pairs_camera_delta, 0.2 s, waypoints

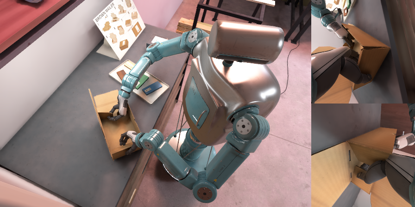R -247 73 1051, -82 49 29, 39 86 -33, 0, tips 16 37 123, 21 50 125, 7 47 123. L -148 218 945, -54 71 44, 41 69 -60, 38, tips 15 -21 124, 21 -73 125, 4 -74 125. Base. Camera 957, 5 -55 -83

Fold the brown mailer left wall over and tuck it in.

R: position x=-3 y=+5 z=+10 rotation rx=-0.2 ry=-1.1 rz=+0.6 thumb thumb_x=+3 thumb_y=+30 thumb_z=-15 index index_x=-3 index_y=-20 index_z=-11 middle middle_x=-3 middle_y=-8 middle_z=-5 | L: position x=-2 y=+3 z=+2 rotation rx=-8.1 ry=+2.1 rz=-1.9 grip=-12 thumb thumb_x=+0 thumb_y=-8 thumb_z=-1 index index_x=+0 index_y=+6 index_z=+0 middle middle_x=+0 middle_y=+4 middle_z=+0 | base forward=+0 left=+0 turn_left=+0.0
